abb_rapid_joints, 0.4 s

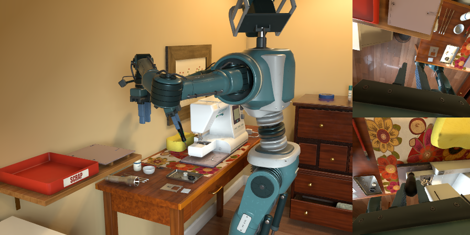R joints 85 23 -102 66 -85 94 -150, 509 -185 947, -28 -18 -94, 23 -97 11, 25. L joints 81 77 -69 123 95 -102 46, 357 329 1098, 0 0 -100, -1 -100 0, 23. Torso joints 473. Base. Camera -393 1389 1382, 49 -85 -21, -87 -50 -2
T_ROB_R: MoveAbsJ [85.3,22.9,-102.4,65.8,-84.5,94.3,-149.8], vmax, fine, tool0;
T_ROB_R: g_MoveTo 25.3;
T_ROB_L: MoveAbsJ [81.4,76.7,-68.5,122.8,95.3,-102.0,45.9], vmax, fine, tool0;
T_ROB_L: g_MoveTo 23.3;
Set_torso [472.7];
Set_base [0.0,0.0,0.0];

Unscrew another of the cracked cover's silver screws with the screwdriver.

T_ROB_R: MoveAbsJ [85.4,23.2,-101.9,66.5,-85.0,94.5,-154.6], vmax, fine, tool0;
T_ROB_R: g_MoveTo 0.3;
